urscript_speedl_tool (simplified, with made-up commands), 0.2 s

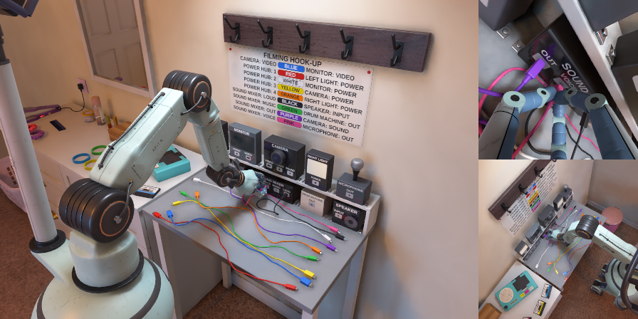R 59 812 1160, 59 61 53, 81 -38 -45, 2, tips 0 -11 145, 1 1 140, -11 8 146. Base. Camera 863, -2 51 86, 100 4 0

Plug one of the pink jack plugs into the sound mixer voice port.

speedl(in_tool([0.009, 0.004, 0.010, 0.00, 0.00, 0.00]), a=5)
rq_move(255)
set_thumb([0.000, 0.000, 0.000])
set_index([0.000, 0.000, 0.000])
set_middle([0.000, 0.000, 0.000])
set_base([0.000, 0.000, 0.00])
